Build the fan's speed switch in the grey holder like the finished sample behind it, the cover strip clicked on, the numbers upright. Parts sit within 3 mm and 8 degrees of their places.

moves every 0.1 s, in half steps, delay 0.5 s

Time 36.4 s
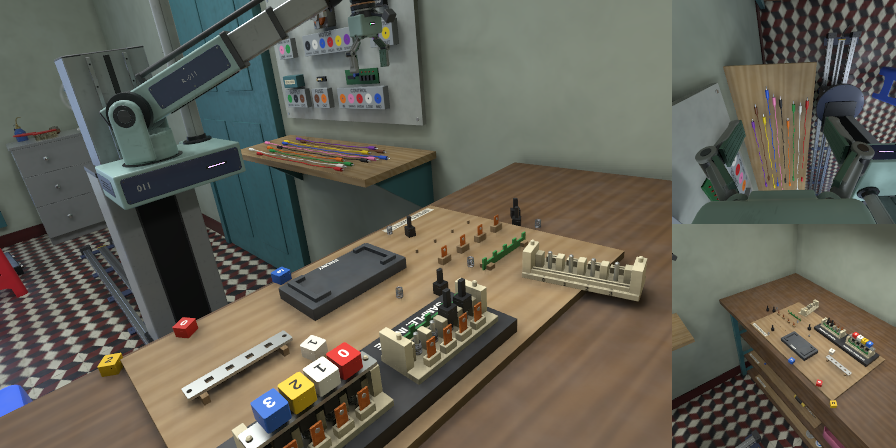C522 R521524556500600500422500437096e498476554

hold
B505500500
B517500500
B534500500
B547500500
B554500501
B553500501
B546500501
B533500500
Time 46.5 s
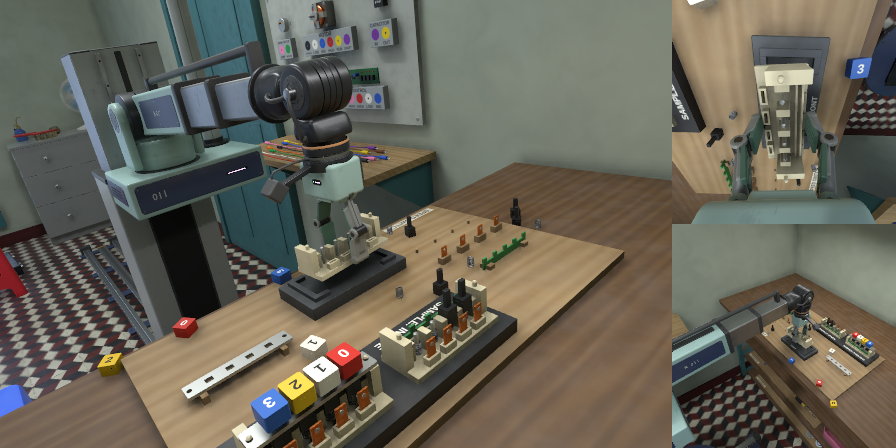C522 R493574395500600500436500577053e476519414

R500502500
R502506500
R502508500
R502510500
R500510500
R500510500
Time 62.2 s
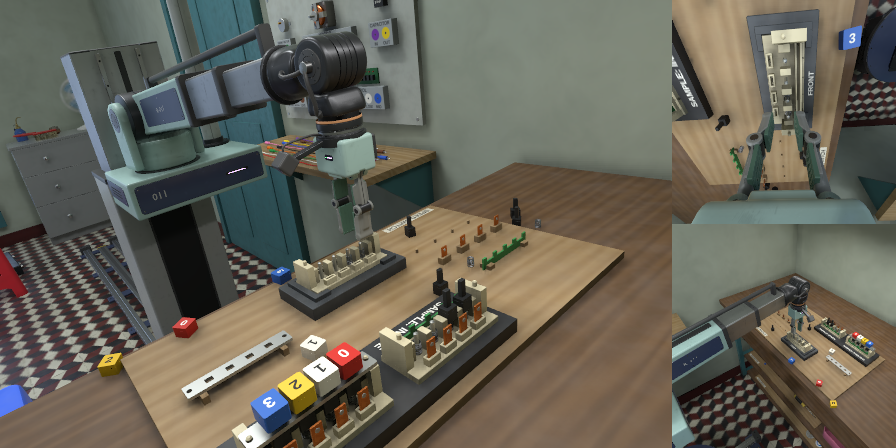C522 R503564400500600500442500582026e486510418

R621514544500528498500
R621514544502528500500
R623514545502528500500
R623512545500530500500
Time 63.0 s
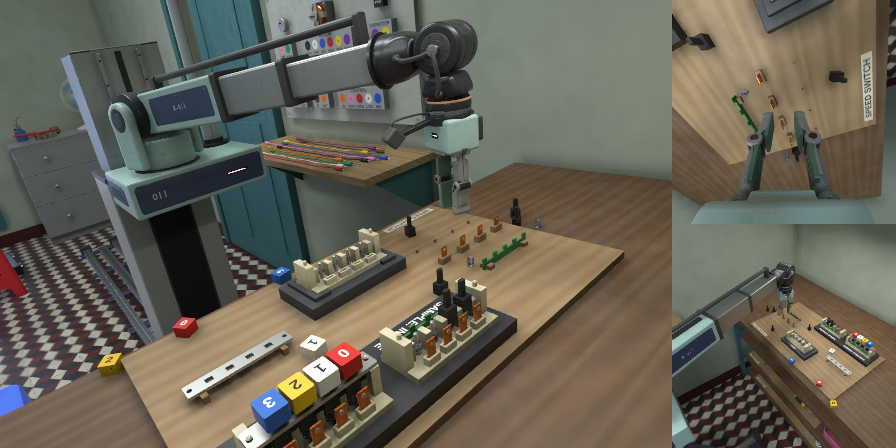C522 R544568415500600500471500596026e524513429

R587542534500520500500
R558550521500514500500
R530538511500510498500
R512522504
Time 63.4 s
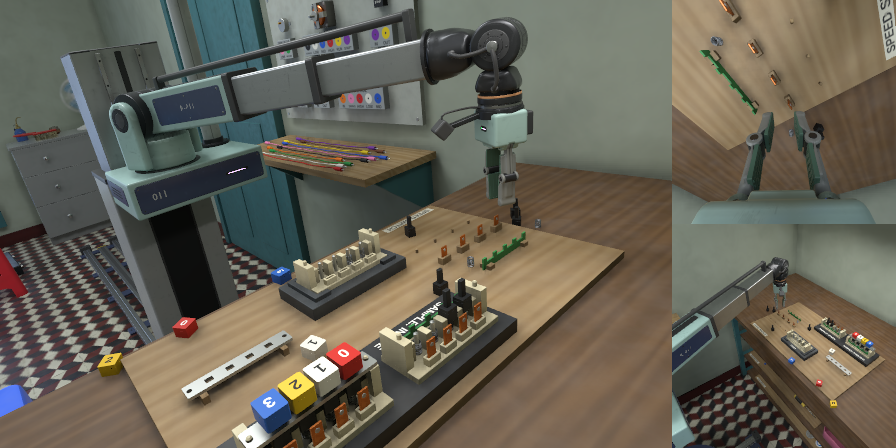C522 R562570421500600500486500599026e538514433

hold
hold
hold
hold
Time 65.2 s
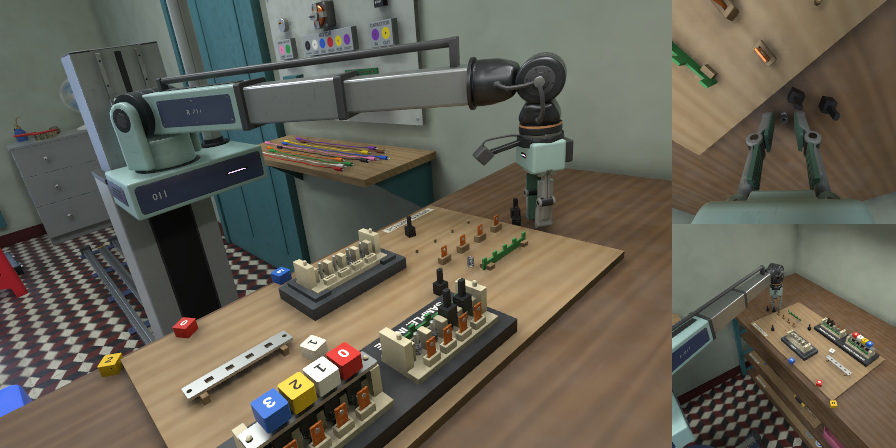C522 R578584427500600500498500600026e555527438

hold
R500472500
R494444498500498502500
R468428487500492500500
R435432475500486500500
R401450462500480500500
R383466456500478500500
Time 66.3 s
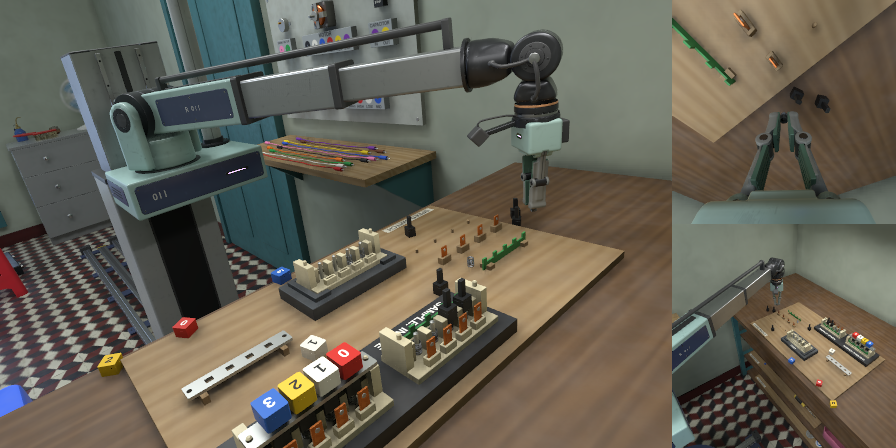C522 R574575425500600500495501600009e551519437

R373482451500470502500
R373482451500470500500
R373482451500472500500
R373482451500472500500
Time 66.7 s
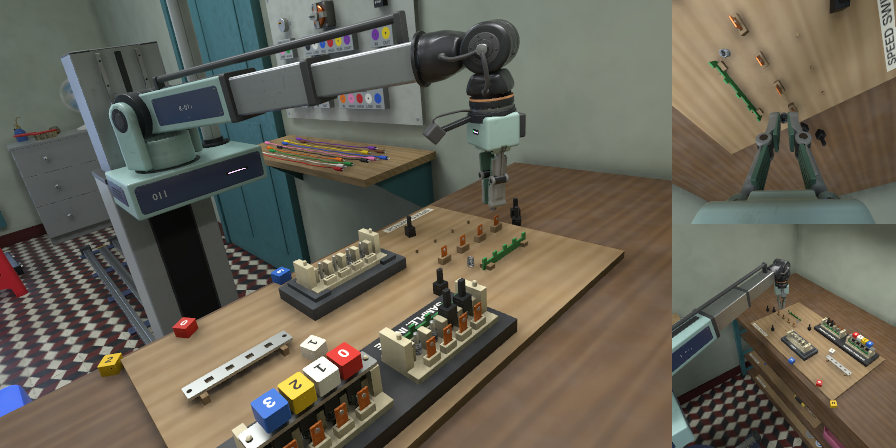C522 R551569416501600500479500598009e527514429

R373482451500472502500
R373484451500472502500
R373486451500474502500
R377494453500476500500
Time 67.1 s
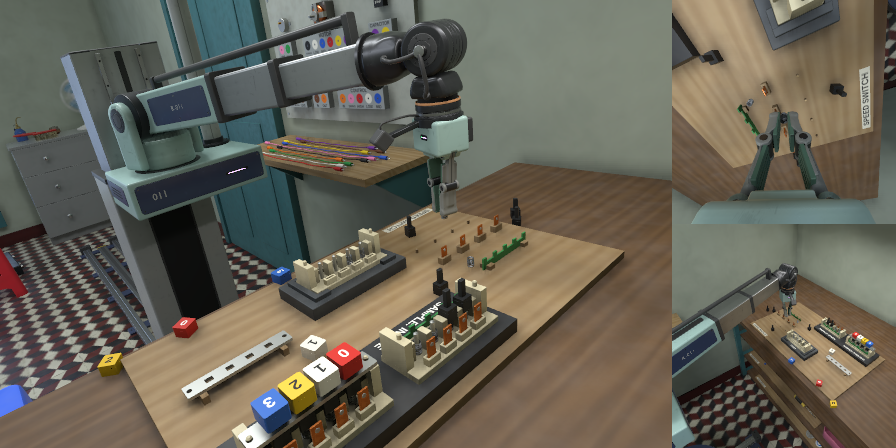C522 R529566408500600500462500592009e507511423

R401514462500480500500
R429532473500484500500
R462532485
hold
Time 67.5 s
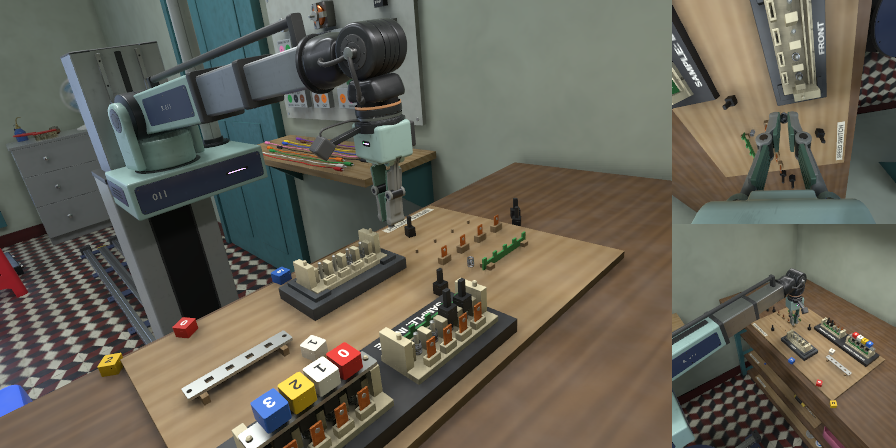C522 R508563400500600500447500585009e488509416

R494506498
hold
hold
hold
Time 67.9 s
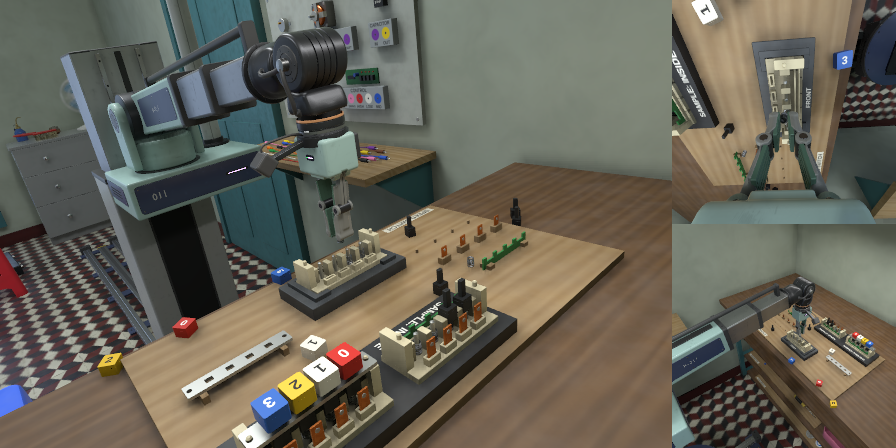C522 R492565394501600501439500579009e476510413

R500502500
R500506500
R500510500
R500512500
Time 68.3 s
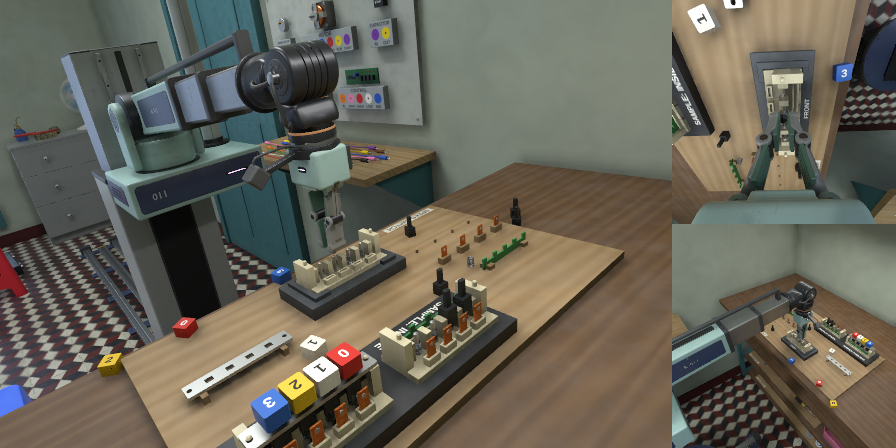C522 R490567393500600500437500578009e474512412

R500512500
R500512500
R500510500
R500510500
R500508500
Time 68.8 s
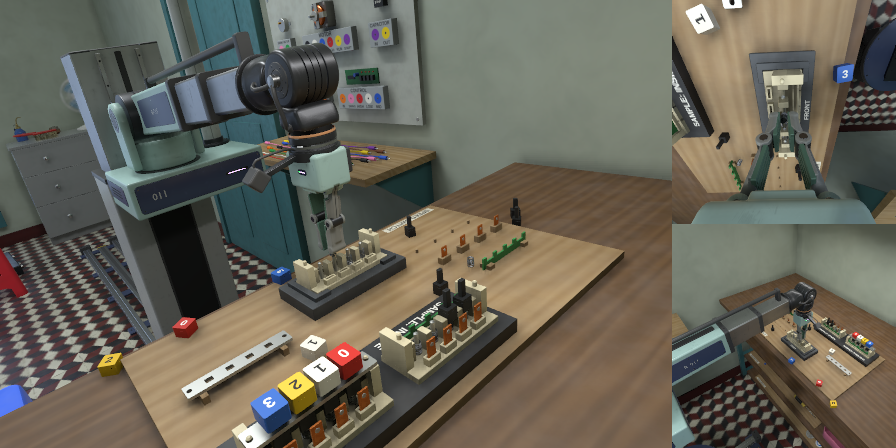C522 R490568393500600500437500578009e474514412

R500506500
hold
hold
hold
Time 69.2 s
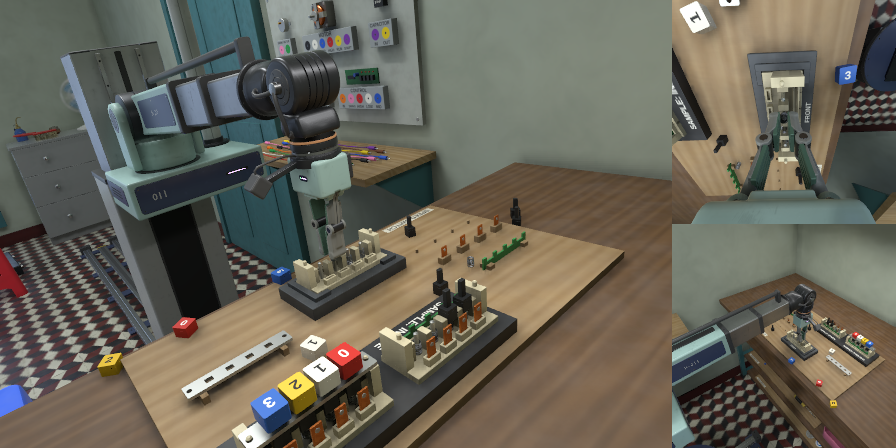C522 R490570393500600500437500578009e474515412

R500500500498500500507
hold
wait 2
R512488500500508500510
R530468501500520500500
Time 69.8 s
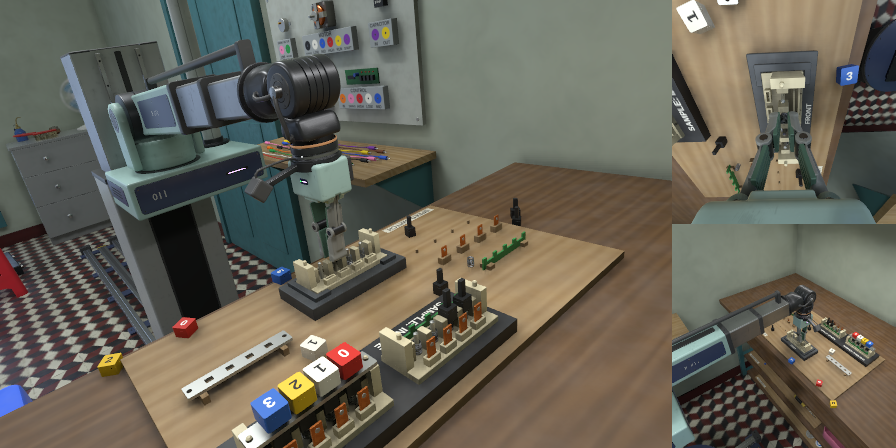C522 R490571393500600500437500578009e474516412

R560460503500534500500
R590470504500546500500
R612490506502556500500
R622502509502562500500
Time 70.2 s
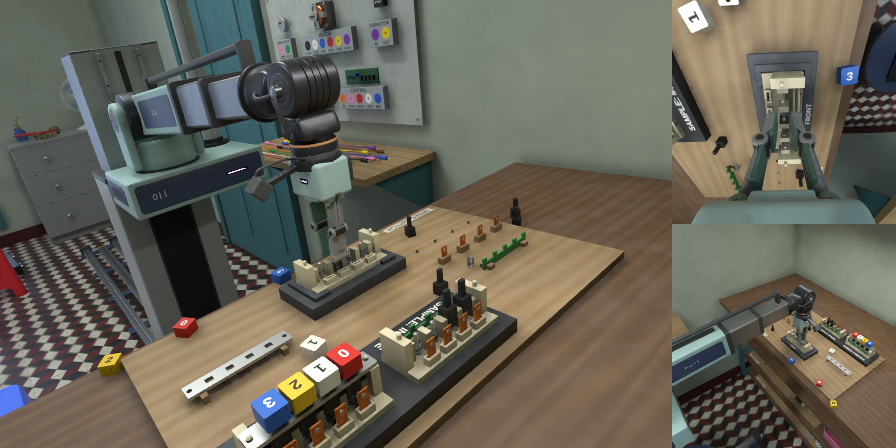C522 R490571393500600499437501578020e474516413

R624508509500564500500
R624510509500564500500
R624516507500562500500
R620524506500560500500
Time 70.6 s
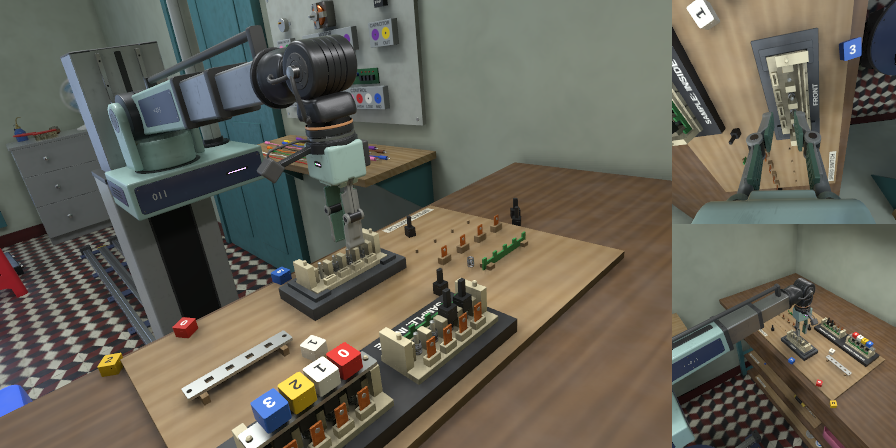C522 R501566394500600499454501589026e486511412

R602534506500554500500
R574546506500544498500
R542544503500530498500
R518530502
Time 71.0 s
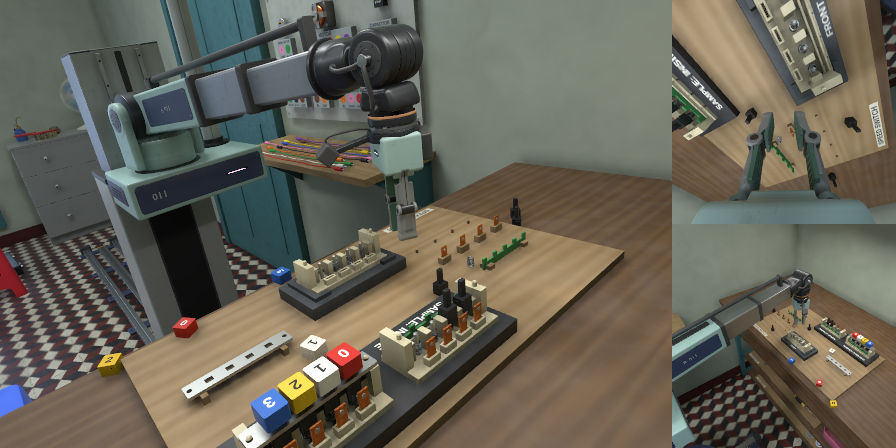C522 R519566395500600500485500599026e501512412

hold
hold
hold
R500514500
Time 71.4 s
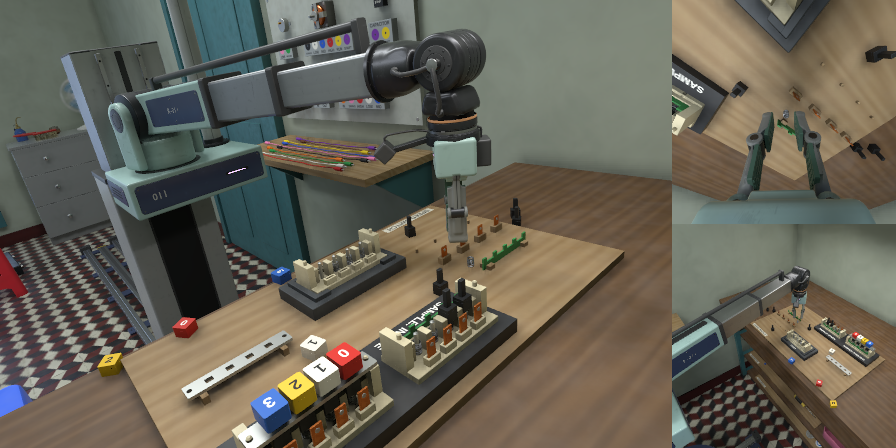C522 R538573396499600500520500598026e519518412

R502526500
R502534500
R502532500
R500522500
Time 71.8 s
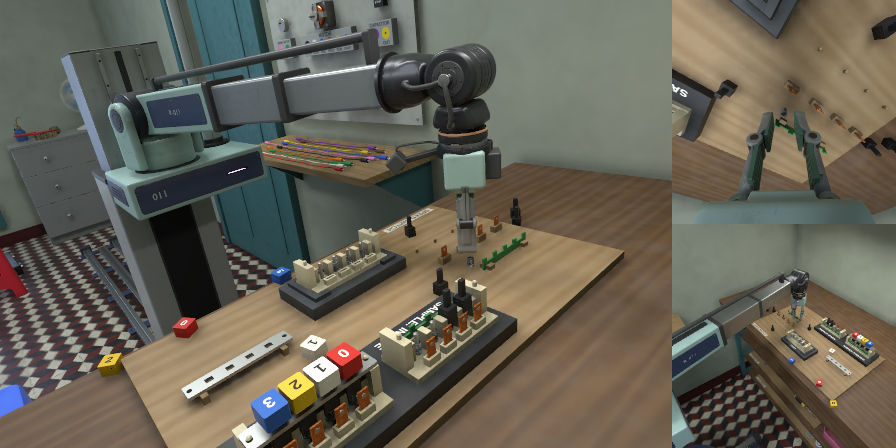C522 R539575396500600500524500597026e520519412

hold
hold
R500500500500500500481
hold
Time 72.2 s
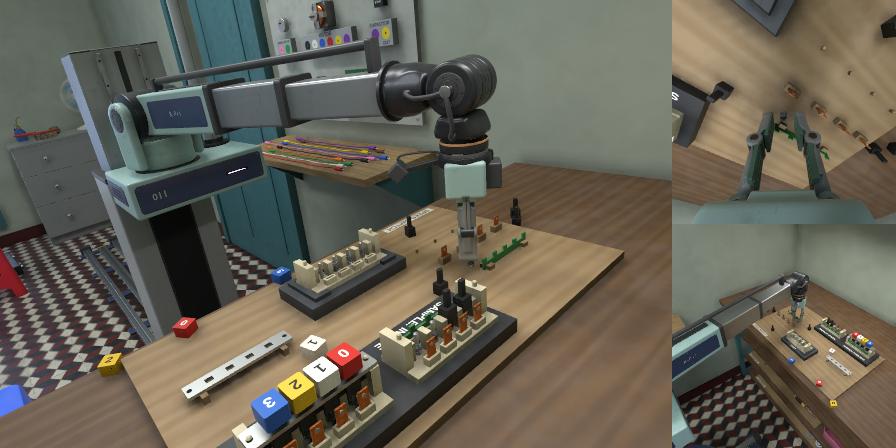C522 R540580396500600500524500597026e520524412

hold
hold
hold
hold
hold
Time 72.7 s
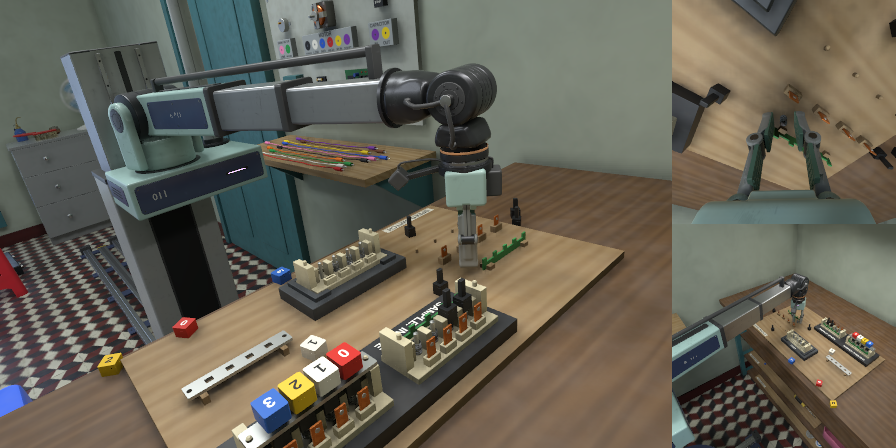C522 R539582396500600500524500597026e520525412

hold
R500486500
R494472500500498500500
R468452495500484500500
R436442491500470500500
R404446486500456500500
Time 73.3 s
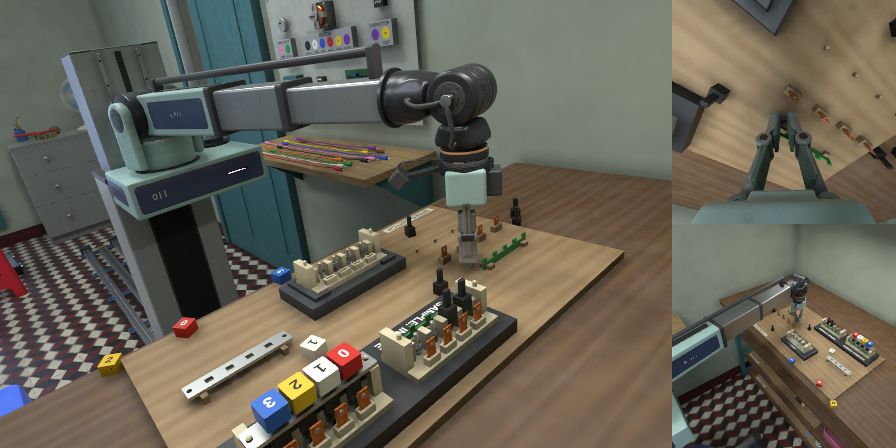C522 R540581396500600500524500597009e520525412

R386458484500446500500
R378468484500440500500
R374472483500438500500
R372472483500438500500
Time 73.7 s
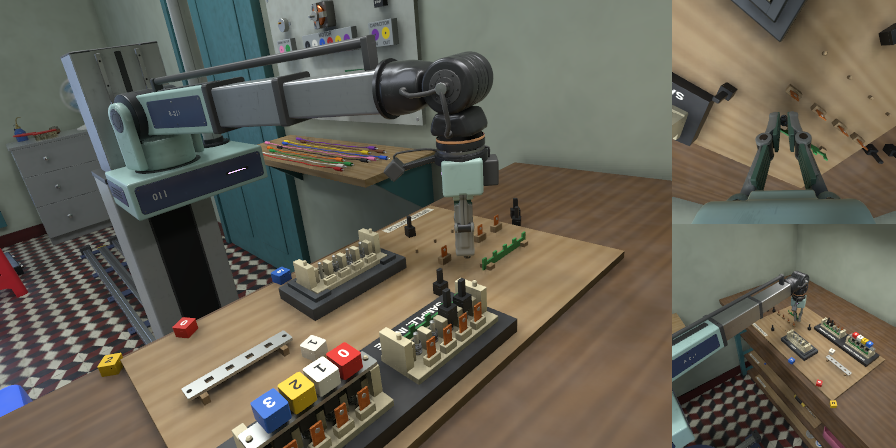C522 R537576396500600500519500598009e519521412

R372472481500438502500
R372476481500440502500
R378484482500444502500
R398502486500454500500
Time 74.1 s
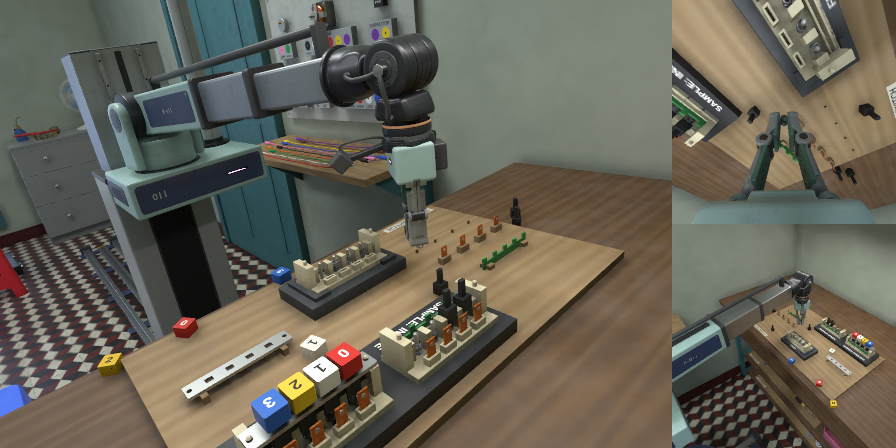C522 R516568393500600500484500599009e498513410

R426518490500464500500
R458522495500478500500
hold
hold
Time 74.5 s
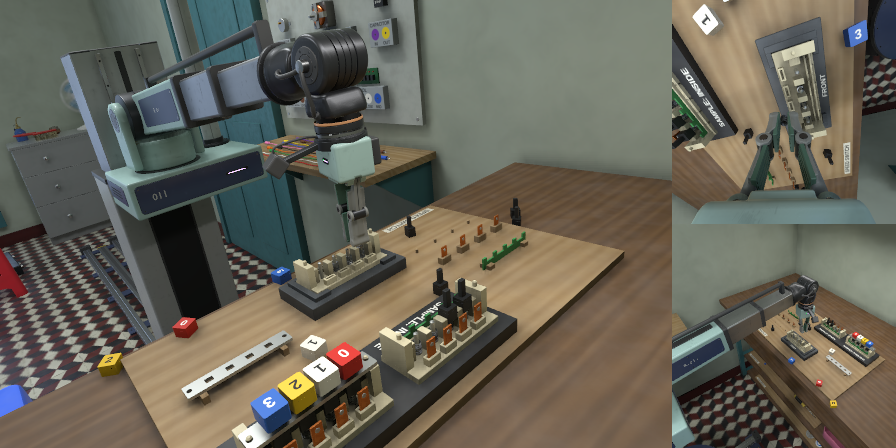C522 R494564390500600500451500587009e478510409

hold
hold
R500502500
R500506500
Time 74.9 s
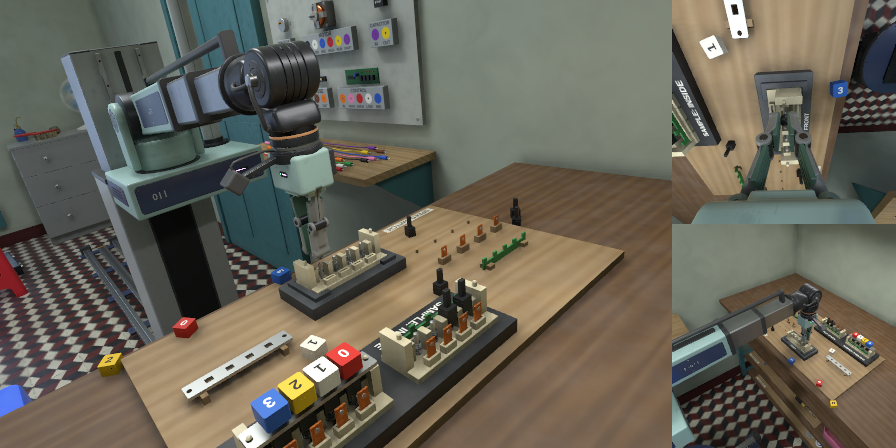C522 R484567388501600500438500578009e470512408

R500510500
R500512500
R500512500
R500512500
R500512500
R500512500
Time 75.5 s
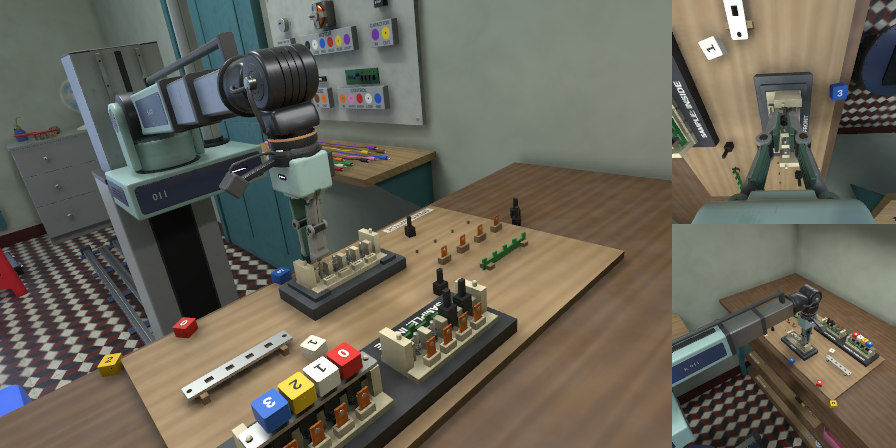C522 R484567388500600500437500578009e469513408

R500510500
hold
hold
hold
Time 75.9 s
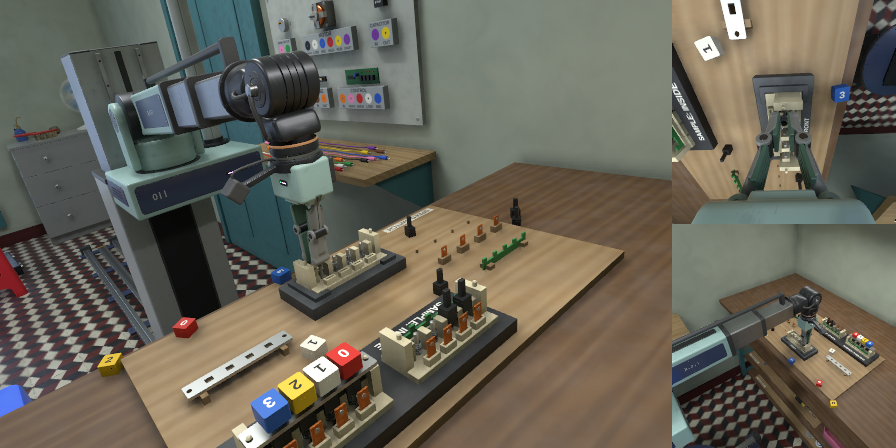C522 R484570388500600500437500578009e469515408

R500500500500500500506
hold
hold
hold
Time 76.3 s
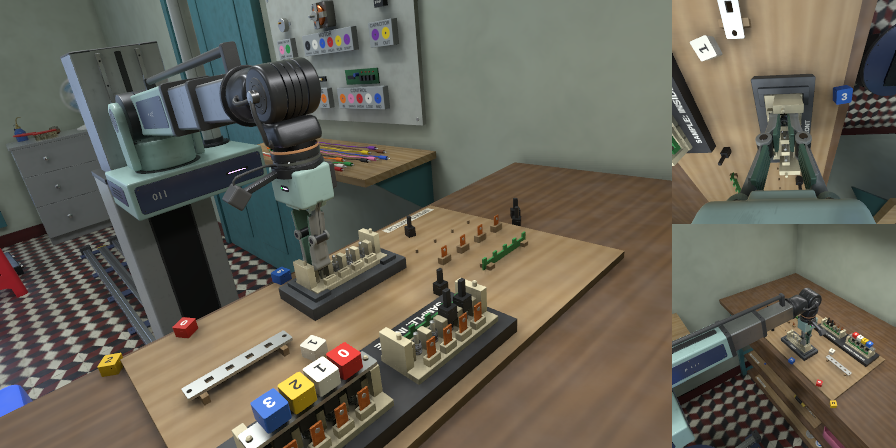C522 R484571388500600500437500578009e469516408

R500498500
R500488500
R506478502
R538470511
R576468520
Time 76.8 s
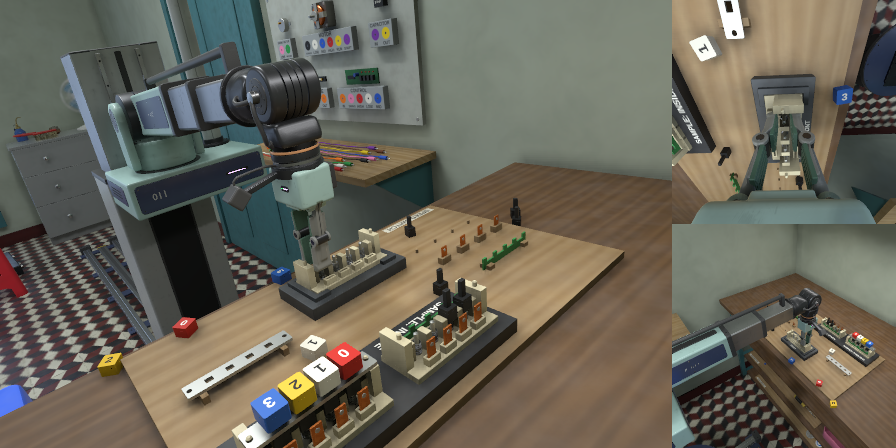C522 R484571388500600500437500578016e469516408

R609478530
R623490533
R631500535
R633504535500500500500
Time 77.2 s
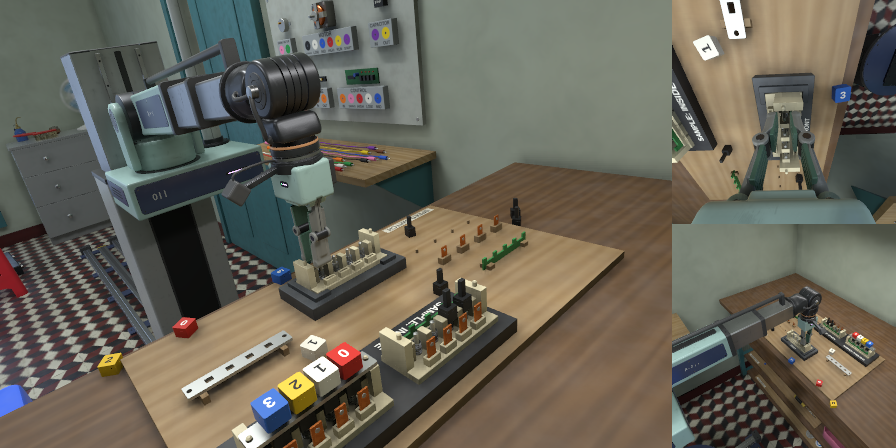C522 R485569389500600500437500578015e469515408

R633510537
R627514535
R603528528
R576538522
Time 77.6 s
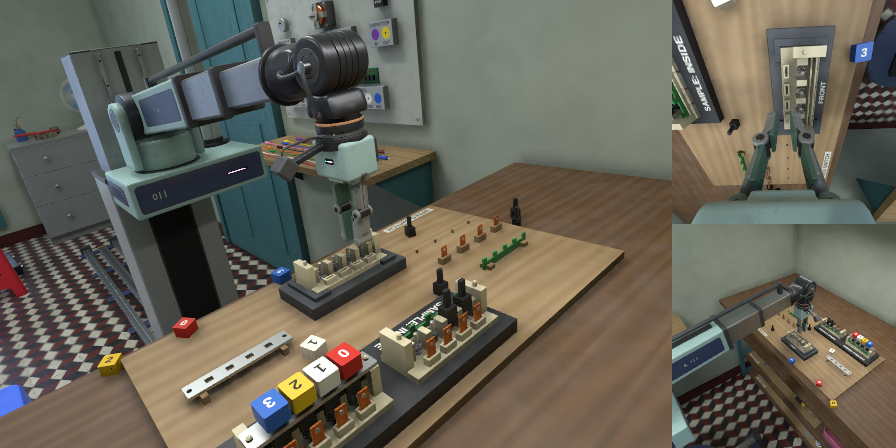C522 R502565393500600500437500578015e483511411

R542534511
hold
hold
hold
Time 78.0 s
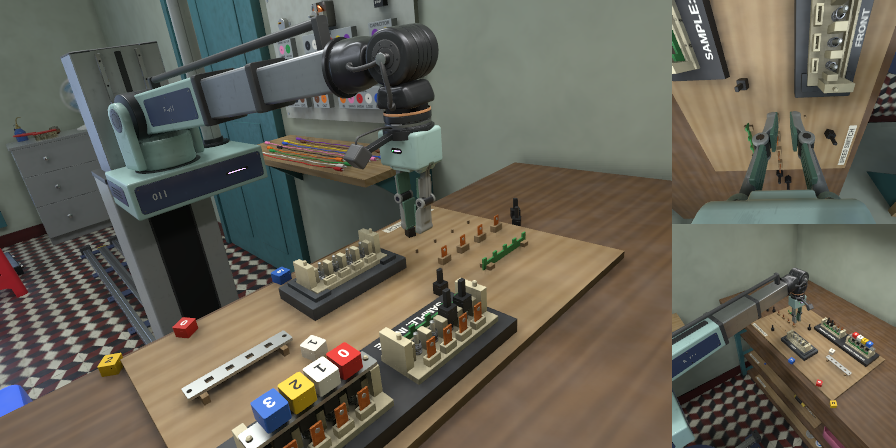C522 R524567399500600500437500578016e504512415

hold
hold
R500512500
R500524500
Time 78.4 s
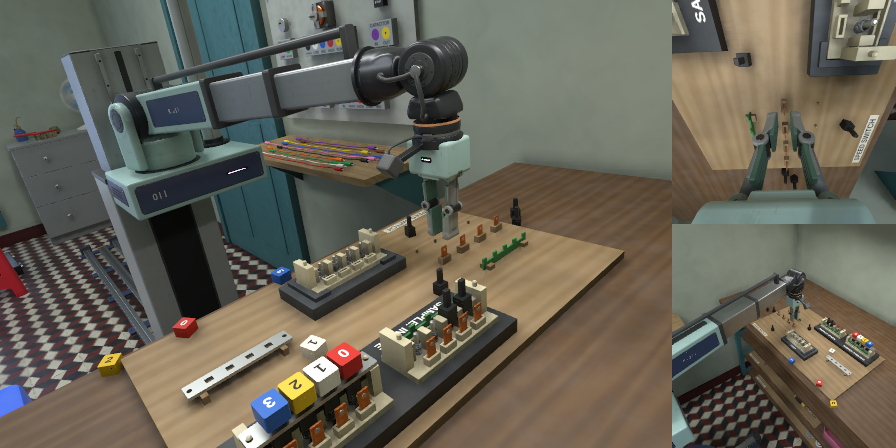C522 R532572401500600500437500578015e513517417

R500534500
R500532500
R500522500
R500512500
hold
R500502500500500500484
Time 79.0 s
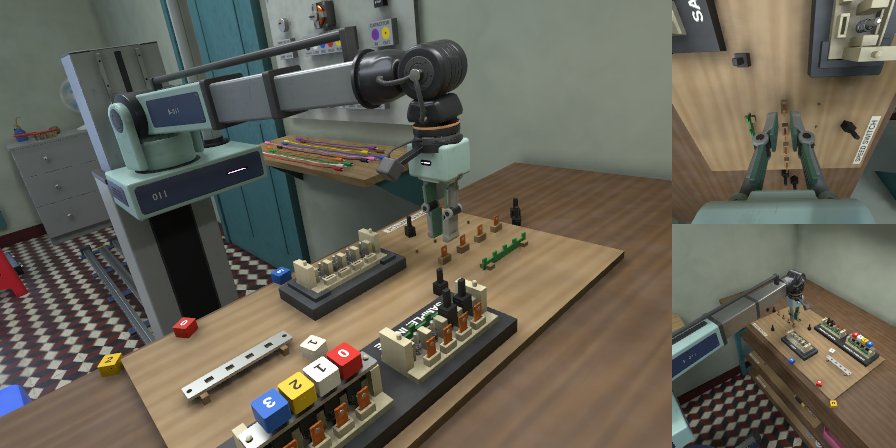C522 R532575401500600500437500578015e512519417

R500500500
hold
hold
hold
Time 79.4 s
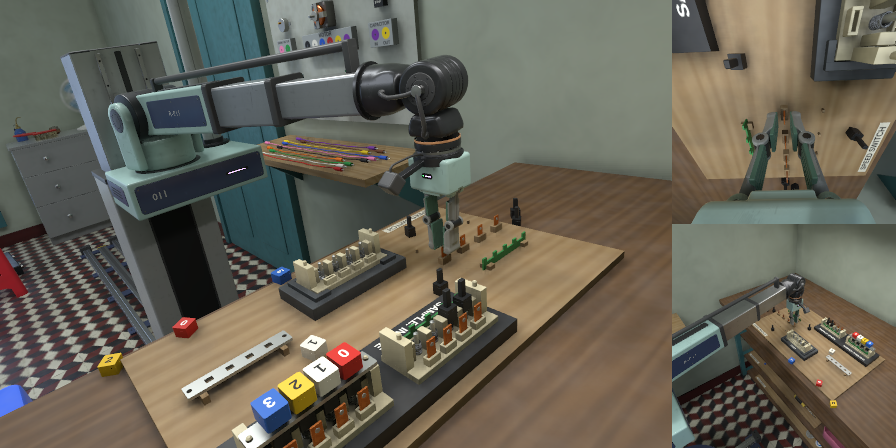C522 R532578401500600500437500578015e512522417

hold
R500482500
R494464500
R464450495
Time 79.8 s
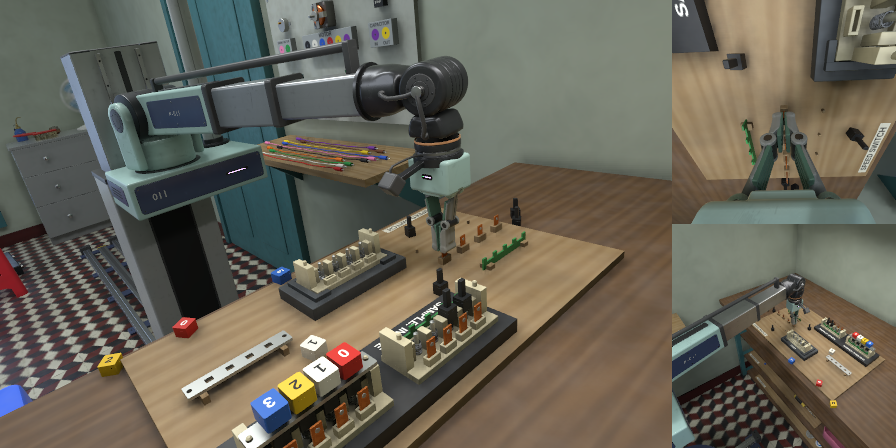C522 R532578401500600500437500578001e512522417

R430448491
R398452488
R384460488
R384474486
R394486486
